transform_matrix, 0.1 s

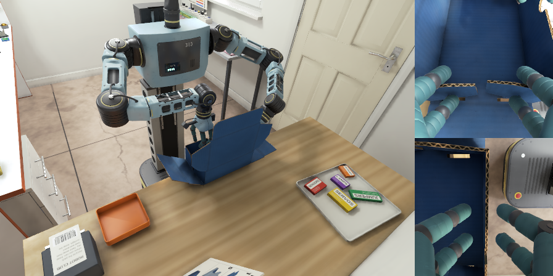R 373 -37 859, -1 0 -100, -100 -1 1, 26, tips 19 -21 131, 19 21 131, -19 21 131, -19 -21 131. L 446 113 840, 0 -72 -70, -100 -1 0, 68, tips 19 42 131, 19 -42 131, -19 -37 131, -19 37 131. Base. Camera 981 -432 1513, -62 43 -66, 53 85 5
right matrix: 0.006 -1.000 -0.013 0.373 -1.000 -0.006 0.001 -0.037 -0.001 0.013 -1.000 0.859; gripper: 0.026; thumb: 0.019 -0.021 0.131; index: 0.019 0.021 0.131; middle: -0.019 0.021 0.131; ring: -0.019 -0.021 0.131
left matrix: 0.005 -1.000 0.004 0.446 -0.697 -0.006 -0.717 0.113 0.717 0.001 -0.697 0.840; gripper: 0.068; thumb: 0.019 0.042 0.131; index: 0.019 -0.042 0.131; middle: -0.019 -0.037 0.131; ring: -0.019 0.037 0.131
base: 0.000 0.000 0.000

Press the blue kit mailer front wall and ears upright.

right matrix: -0.125 -0.992 -0.013 0.377 -0.992 0.124 0.028 -0.042 -0.027 0.016 -1.000 0.908; gripper: 0.066; thumb: 0.019 -0.046 0.131; index: 0.019 0.045 0.131; middle: -0.019 0.045 0.131; ring: -0.019 -0.046 0.131
left matrix: 0.006 -1.000 0.002 0.445 -0.694 -0.005 -0.720 0.113 0.720 0.003 -0.694 0.837; gripper: 0.067; thumb: 0.018 0.042 0.131; index: 0.019 -0.041 0.131; middle: -0.019 -0.041 0.132; ring: -0.019 0.042 0.131
